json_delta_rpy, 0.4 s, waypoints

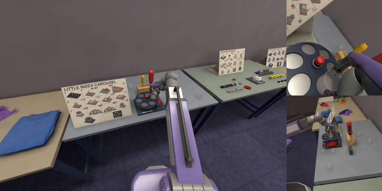R 636 31 119, 0 0 -100, 74 67 1, 42, tips 15 17 122, 23 75 123, 7 73 123, -8 30 70, -18 31 62. Base. Camera 39 164 644, 74 -6 -67, -8 -100 0

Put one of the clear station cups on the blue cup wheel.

{"arm": {"position": {"x": 0.4, "y": -1.7, "z": -6.7}, "rotation": {"roll": 1.0, "pitch": 1.0, "yaw": 0.0}, "grip": 0.30, "thumb": {"thumb_x": 0.9, "thumb_y": 5.3, "thumb_z": -1.3}, "index": {"index_x": 0.4, "index_y": -2.3, "index_z": -0.4}, "middle": {"middle_x": 0.1, "middle_y": -2.4, "middle_z": -0.5}, "ring": {"ring_x": -0.1, "ring_y": 0.1, "ring_z": -0.9}, "little": {"little_x": 0.8, "little_y": 0.8, "little_z": 0.1}}, "base": {"forward": -0.5, "left": 0.1, "turn_left": 0.0}}
